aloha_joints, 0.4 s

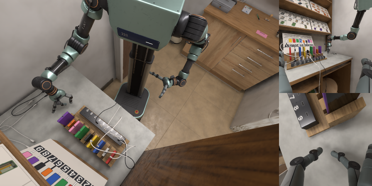R joints 12 25 79 41 -92 34, 480 -344 936, 1 29 -96, 79 -59 -16, 61, tips 0 -16 145, 12 104 128, -12 21 147. L joints -54 22 95 147 -76 -60, 165 170 1047, 56 -80 20, -81 -58 -5, 126, tips 0 96 132, 12 -103 128, -12 -103 128. Torso joints 906. Base. Camera 666 128 1848, -44 -3 -90, -32 94 12
[-0.943, 0.386, 1.666, 2.563, -1.323, -1.055, 1.00, 0.000, 0.096, 0.132, 0.012, -0.103, 0.128, -0.012, -0.103, 0.128, 0.215, 0.434, 1.371, 0.713, -1.612, 0.590, 0.48, 0.000, -0.016, 0.145, 0.012, 0.104, 0.128, -0.012, 0.021, 0.147, 0.906, 0.000, 0.000, 0.000]

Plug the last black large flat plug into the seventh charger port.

[-0.943, 0.385, 1.666, 2.563, -1.323, -1.055, 1.00, 0.000, 0.096, 0.132, 0.012, -0.103, 0.128, -0.012, -0.103, 0.128, 0.239, 0.489, 1.302, 0.658, -1.613, -0.031, 0.49, 0.000, -0.015, 0.146, 0.012, 0.104, 0.128, -0.012, 0.022, 0.147, 0.906, 0.000, 0.000, 0.000]
